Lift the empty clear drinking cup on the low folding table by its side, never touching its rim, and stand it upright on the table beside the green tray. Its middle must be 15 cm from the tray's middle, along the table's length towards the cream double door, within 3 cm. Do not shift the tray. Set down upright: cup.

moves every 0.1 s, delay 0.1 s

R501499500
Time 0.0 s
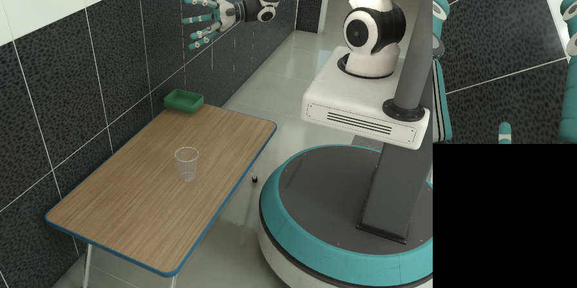C537 R475627582403507478477478595158t500410647i585472647m553573647r447573647l415472647e565536552

Ri502499499l498499499
Ri510497495l490497495
Ri519494489l481494489
Ri518494489l482494489
Ri516495489l484495489
Ri512496490l488496490
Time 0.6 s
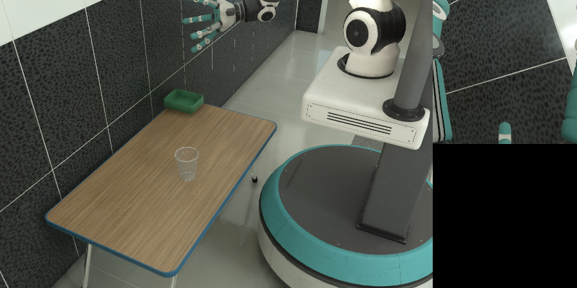C537 R475627582403507478477478595158t500410647i600467639m553573647r447573647l400467639e565536552

hold
Ri505499496l495499496
hold
R501503495500500498500t500504500i501500500m498497500r502497500l499500500
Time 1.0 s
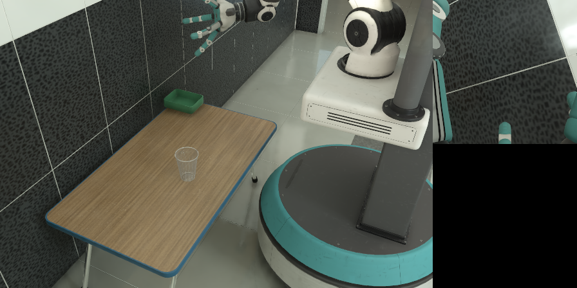C537 R475627582403507478477478595158t500410647i612464629m553573647r447573647l388464629e565536552

R503510489500499495500t500505500m496494500r504494500
R505518482501499491500t500505500m497496500r503496500
R507525476501499488500t500504500m498497500r502497500
R508529470501498485500t500503500m498497500r502497500
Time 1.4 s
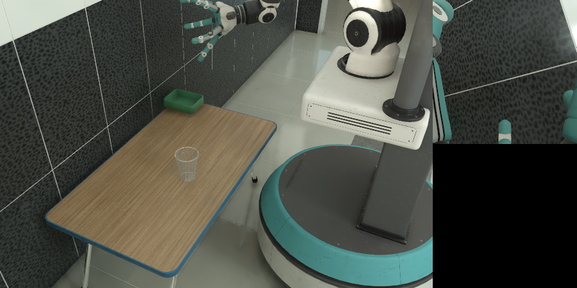C537 R476632578404514477474479594152t500415647i613464629m549568647r451568647l387464629e565535551

R509533467501498483500t500503500
R509534465501498483500t500503500
R509534465500498483500t500503501m498498501r502498501
R509535466500498482500t500511502i497501503m494491502r506491502l503501503
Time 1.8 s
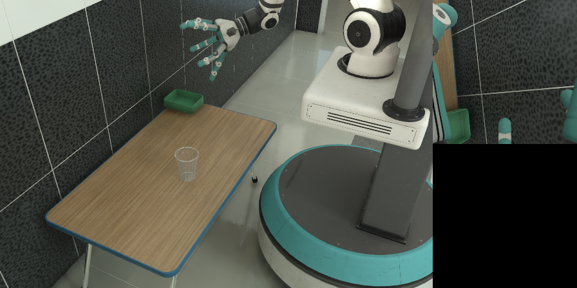C537 R479647564410537475468484593145t500419647i613464629m547565647r453565647l387464629e563532546

R509535466501498482500t500499500i500499500m500501500r500501500l500499500
R508535466501498482500t500505500i499500501m497496500r503496500l501500501
R508535465501498482500t500495498i501499498m503504498r497504498l499499498
R508535466501498483500t500497499
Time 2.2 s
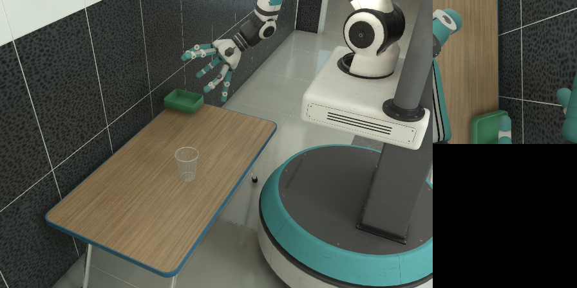C537 R483663549424559473462493592137t500423648i612464630m545562648r455562648l388464630e558532540

R507535466501497483500m503504499r497504499
R506536466500498482500i504499496l496499496
R505536466501498482500i504499496l496499496
R505536466501498483500
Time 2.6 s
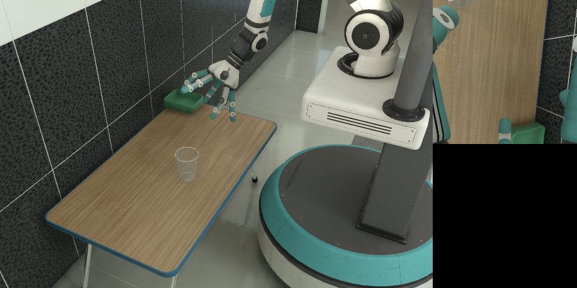C537 R487680534442577472458502591143t500420647i609464633m547564647r453564647l391464633e549535535

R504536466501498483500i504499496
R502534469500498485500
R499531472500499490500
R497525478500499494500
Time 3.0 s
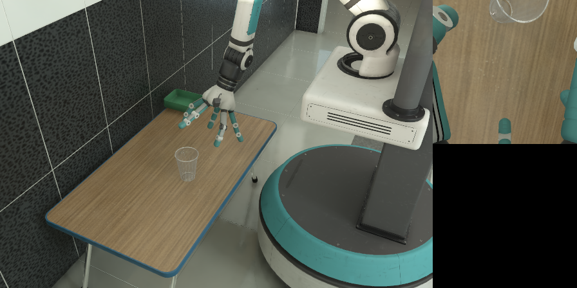C537 R489696520464589472457511590144t500420647i610464632m547565647r453565647l390464632e537542528

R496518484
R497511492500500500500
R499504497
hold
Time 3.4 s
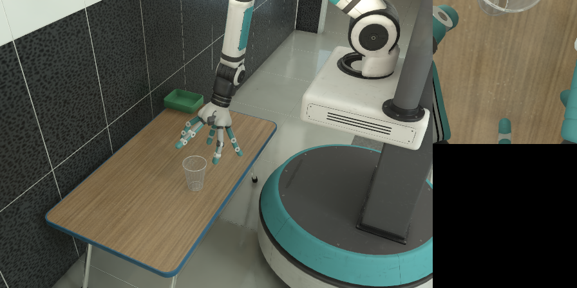C537 R488705513469591472457513590144t500420647i610464631m547565647r453565647l390464632e529549524

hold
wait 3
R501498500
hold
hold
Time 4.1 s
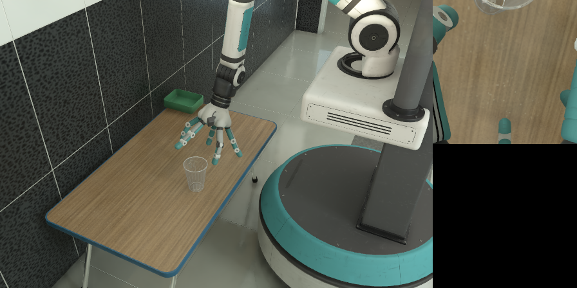C537 R487705513469591472458513590144t500420647i610464631m547565647r453565647l390464632e529549524

R501500499i502499498l497499497
R502502492t500504500m498497500r502497500
R503505482t500507500m496494500r504494500
R503507475t500510500m494492500r506492500
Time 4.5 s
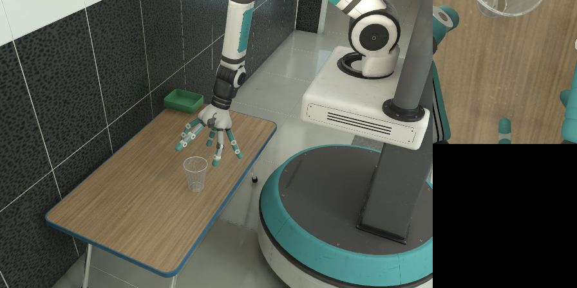C537 R488706510469591472457513590141t500422647i610464632m546564647r454564647l391464632e529549523

R502508471t500509500m493491500r507491500
R498507469t500507500m493491500r507491500
R494506470t500505500m493490500r507491500
R490504474t500505500m493491500r507491500
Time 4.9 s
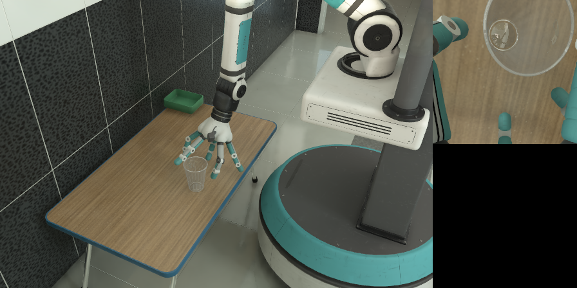C537 R487709497469591472458513590117t500432647i610464631m539553647r461553647l391464632e525552514

R488502478t500506500m497496500r503496500
R489500484t500507500m497496500r503496500
R492500489t500508500m499498500
R495499495t500502500m496494500r504494500l498499498
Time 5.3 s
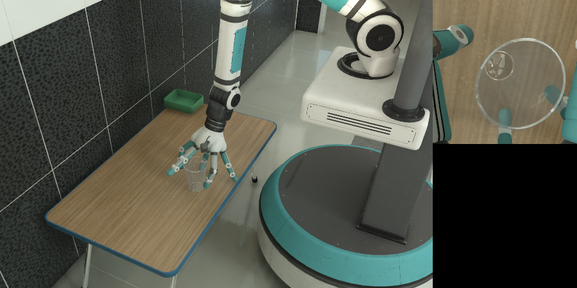C537 R483711489469591472458513590101t500439647i610464631m534547647r466547647l391464632e523554507

Rt500498500m500499500r500499500l497499497
Rt500500499
Rt500503500i503499497l496499496
Rt500501500i502499498m499498500r501498500
Rt500503500m496495500r504495500l497499497
Rt500506500i502500498m494492500r506492500l497499497
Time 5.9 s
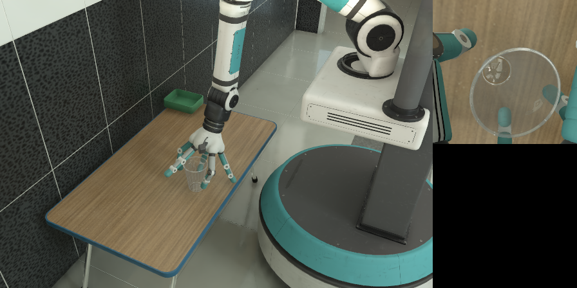C537 R482710488469591472458513590096t500443647i611464631m533545647r467545647l390464632e522554506

Rt500510500m493491500r507491500
Rt500511500m493490500r507490500
Rt500511500m493490500r507490500
Rt500511500m493490500r507490500
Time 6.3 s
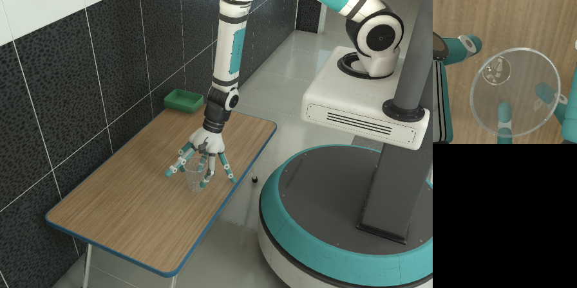C537 R482711488469591472458513590075t500451647i610464632m526535647r474536647l390464632e522554506

Rt500512500m493490500r507490500
Rt500512500m496496500r503496500
Rt500508500m496496500r504495500
Rt500503498i502499498m498497498r502497498l498499498
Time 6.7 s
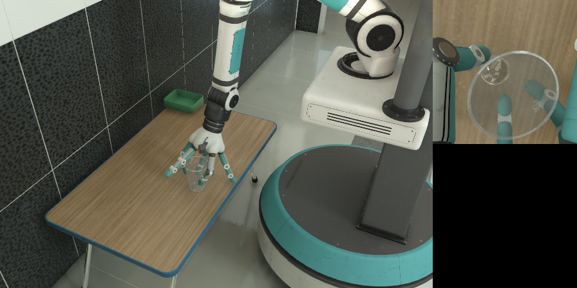C537 R482710488469591472458513590053t500463647i610465632m520526647r481526647l390464632e522554506

Ri499500500m497496498r503496498l500500499
R500499500i498500501l501501501
R500494500i498500501m498497499l502501501
R501488500r502498499
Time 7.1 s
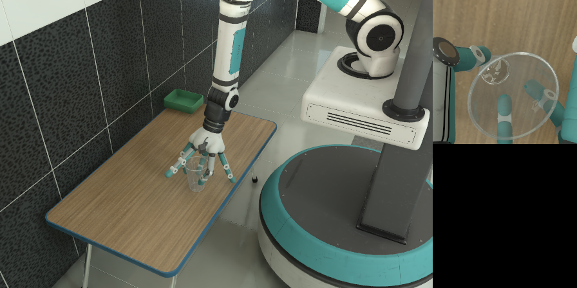C537 R482710488469591472458513590051t500463646i607465634m519526647r481526647l393465634e522554506

R501481500i502500498l499500499
R500477500
R500479500
R501484500
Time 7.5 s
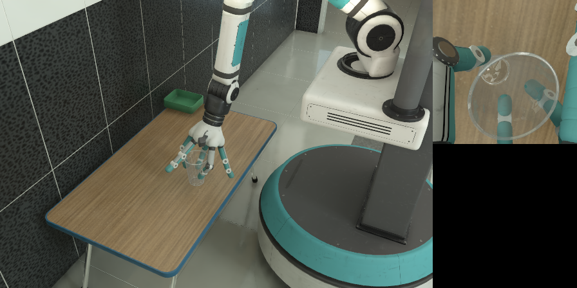C537 R482703488468591472458513590051t500463646i603467638m519526647r481526647l396467637e527548506

R500491500
hold
hold
R501499501
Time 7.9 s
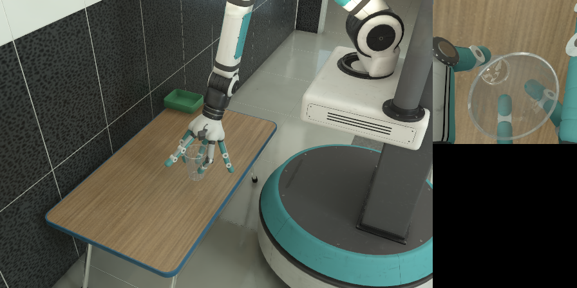C537 R482699488469591472458513590051t500463646i603467638m519526647r481526647l396467637e530545505

R500498502
R497498511500501500500
R493497521500502500500
R488496532500503500500
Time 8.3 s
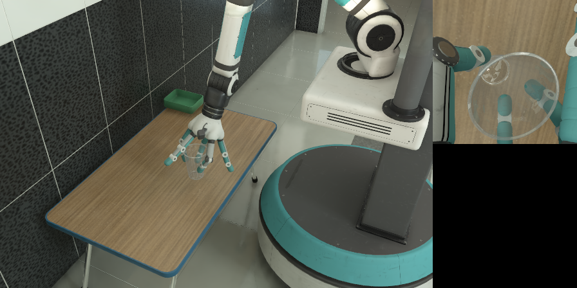C537 R481699490468591472458513590051t500463646i603467638m519526647r481526647l396467637e530545507

R484496541500504500500
R483497547500505500500
R483496549500505501500
R482496549501505501500
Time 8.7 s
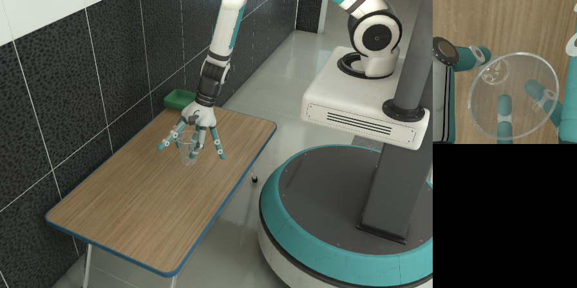C537 R475698506467591474463513592051t500463646i603467638m519526647r481526647l396467637e530546517

R481497549501505500500
R481498549500506500500
R482499550500506500500
R482500550501505500500
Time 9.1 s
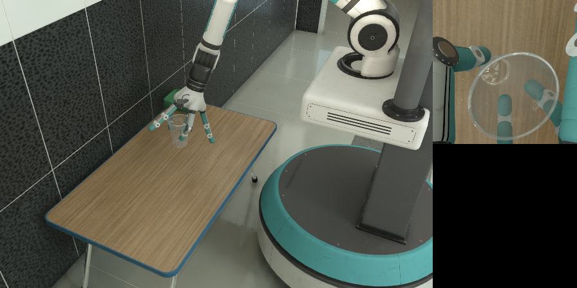C537 R466697528465591476470513595051t500463646i603467638m519526647r481526647l396467637e530549528

R482501549500505500500
R481502549500505500500
R482503549501505500500
R482506549501505501500
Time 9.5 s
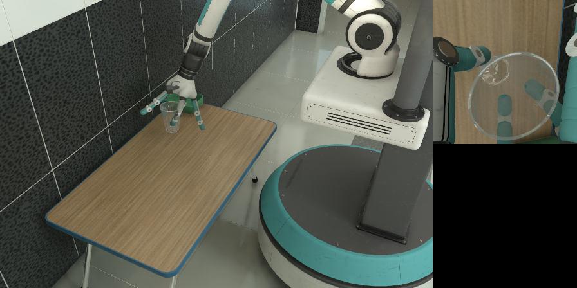C537 R458698549464591479478514597051t500463646i603467638m519526647r481526647l396467637e530555538

R483509547500505501500
R485514540500504500500
R489517530
R494518518501501501500
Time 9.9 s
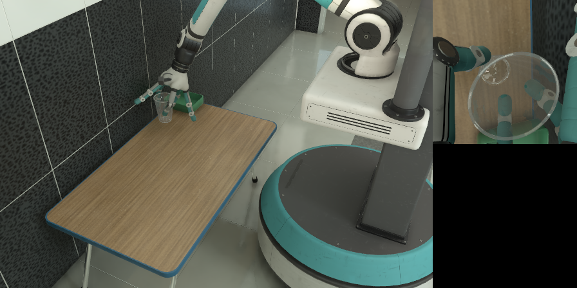C537 R450702569462591481484514598051t500463646i603467638m519526647r481526647l396467637e528566547

R497516508
R499511503
R500506500
R501502500
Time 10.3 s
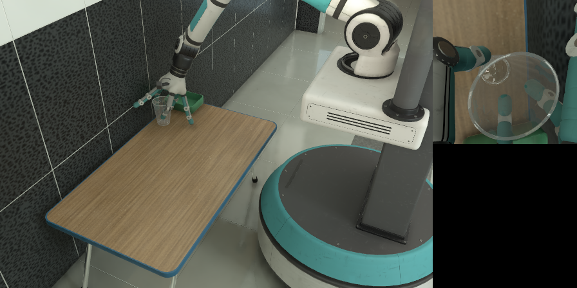C537 R448710574462591482485513598051t500463646i603467638m519526647r481526647l396467637e526574550

Ri504498497r501497499l497499498
hold
hold
Rt500501500i501500500m499499500r501499500l500499500
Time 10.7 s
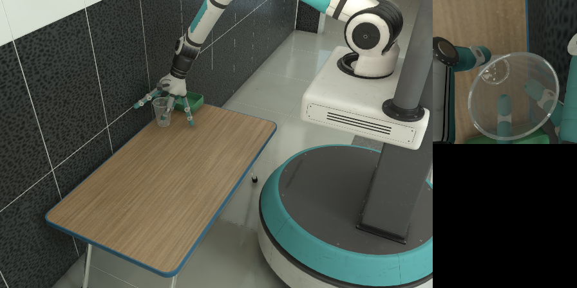C537 R448710574462591482485513598051t500463646i604466637m519525647r481525647l395466636e526574550

Rt500501500i498501502m501500500r501500500l502501501
Rt500499500r500501500
Ri498501502m501501500
Rt500499500i499501501r499501500
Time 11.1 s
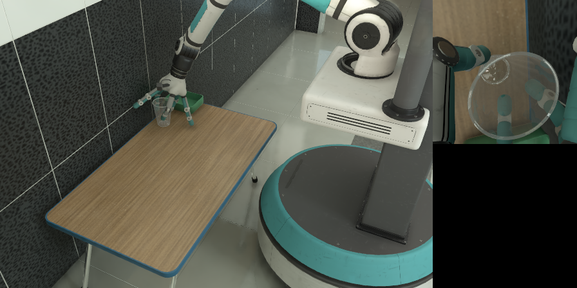C537 R448710574462591482485513598053t500462647i604466637m520526647r481526647l397467638e526574550

Rt500499500m501502500r499501500
Rt500495500m503504500r497504500
Rt500492500i505498496m506509500r494509500l495498496
Rt500489500m507511500r492511500l490496492
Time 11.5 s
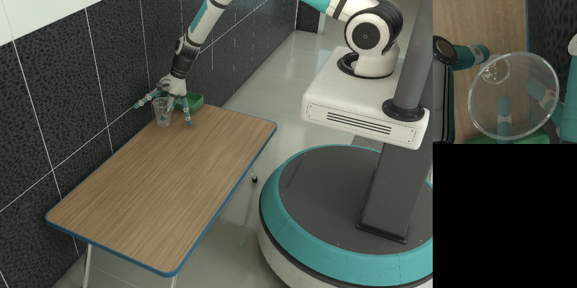C537 R448710574462591482485513598057t500460647i603467638m521528647r480528647l400468640e526574550

Rt500488500i508497493m508512500r492512500
Rt500488500i504498496m508511499r492511499l492497494
Rt500488500i504498496m507510499r493510499l496499496
Rt500491500i504499496m506508500r494508500l496499496
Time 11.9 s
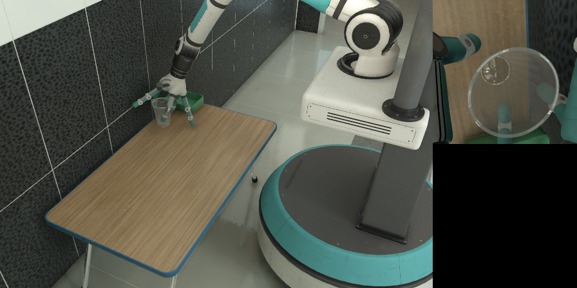C537 R448710574462591482485513598086t500446647i609465633m529540647r471540647l392465634e526574550

Rt500495500i504499496m504505500l496498496
Rt500499500m502503500r498503500
Rt500502500l498499498
R500494500
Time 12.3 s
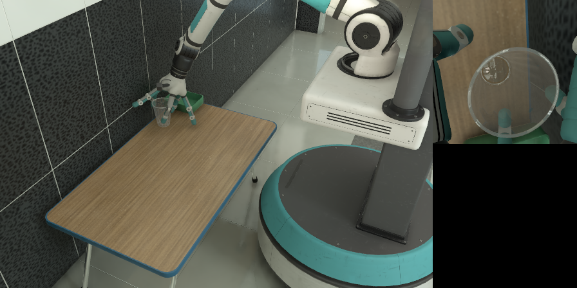C537 R448710574462591482485513598104t500438647i608465633m535548647r465548647l388463630e526574550

R500484500
R501471499
R501461499
R502455500
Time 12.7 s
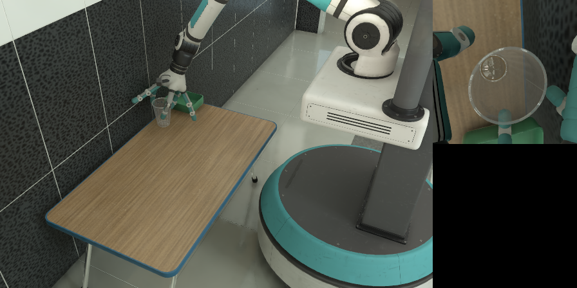C537 R448704574461591483485512598104t500440647i608465634m535548647r465548647l388463629e527569549

R503454499
R506454497
R510456495
R513462494
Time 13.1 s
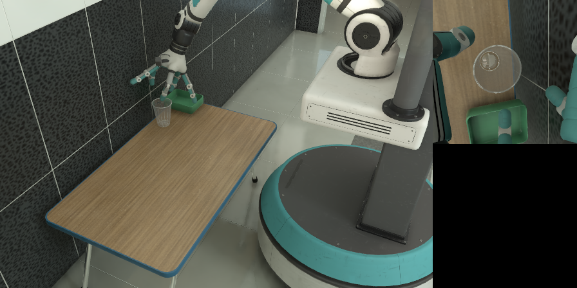C537 R449685573461591483485512598104t500440647i608465634m535548647r465548647l387463629e534555545

R514471494
R510482496
R505492498
hold
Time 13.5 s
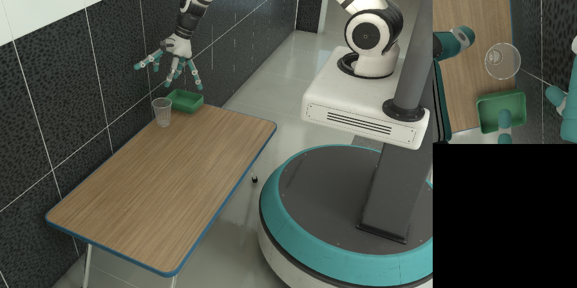C537 R454672571461591483485512598104t500440647i608465634m535548647r465548647l387463629e540545541

hold
hold
hold
hold
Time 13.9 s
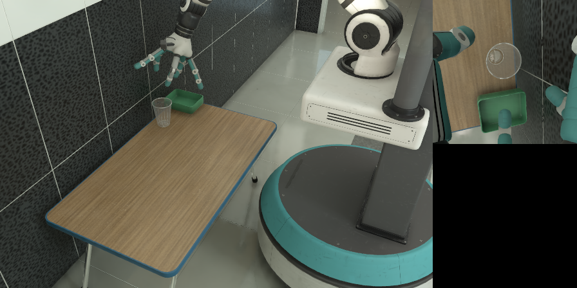C537 R455672571462591482485512598104t500440647i608465634m535548647r465548647l387463629e541545541

hold
hold
hold
hold
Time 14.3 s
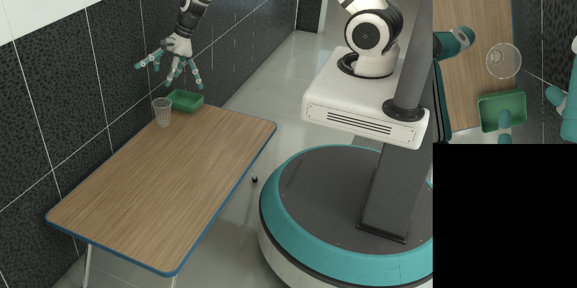C537 R455672571462591482485513598104t500440647i608465634m535548647r465548647l387463629e541545541

done
